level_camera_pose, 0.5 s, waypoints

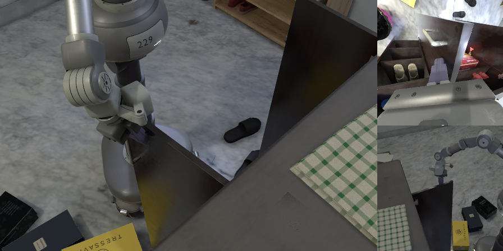R -115 717 533, 33 93 16, 45 -30 84, 0. Camera 1882, -1 78 62, 100 1 0
R471679383533593516545470584000

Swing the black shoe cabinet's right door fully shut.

R485679396538592504549476584000
